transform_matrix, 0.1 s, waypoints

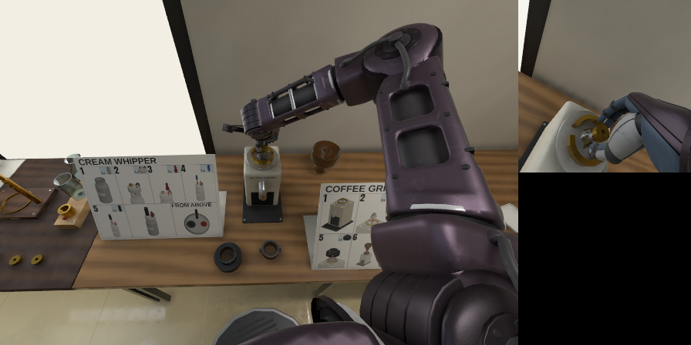R 557 -214 262, -1 1 -100, 79 -61 -1, 33, tips 13 17 104, 20 62 106, 5 62 105, -8 35 52, -19 33 47. Base. Head -22 51. Camera 122 -31 726, 58 -23 -78, -37 -93 0
matrix: 0.608 0.794 -0.009 0.557 0.794 -0.608 0.008 -0.214 0.001 -0.012 -1.000 0.262; gripper: 0.033; thumb: 0.013 0.017 0.104; index: 0.020 0.062 0.106; middle: 0.005 0.062 0.105; ring: -0.008 0.035 0.052; little: -0.019 0.033 0.047
base: 0.000 0.000 0.000
head: -0.381 0.894

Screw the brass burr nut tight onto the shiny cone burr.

matrix: -0.203 0.979 -0.002 0.558 0.979 0.203 0.000 -0.215 0.000 -0.002 -1.000 0.262; thumb: 0.013 0.017 0.105; middle: 0.005 0.063 0.105; ring: -0.008 0.035 0.055; little: -0.018 0.033 0.048
head: -0.373 0.893
